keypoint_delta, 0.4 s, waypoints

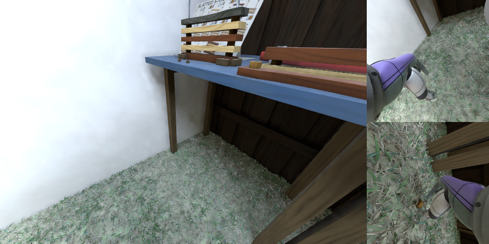R 360 863 -49, 44 82 -38, 54 10 84, 24, tips 15 20 125, 15 74 125, 6 43 74, -10 40 66. L -303 608 -46, 9 100 0, -3 0 -100, 36, tips 15 -11 124, 15 -82 125, 6 -43 74, -10 -41 66. Base. Head 2 33. Camera 910, 0 55 84, 100 0 0

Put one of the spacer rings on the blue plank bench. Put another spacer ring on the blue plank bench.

R502516500t500500500m500500500r500500500 L500500500t500500500i500500500m500500500r500500500 B500500500
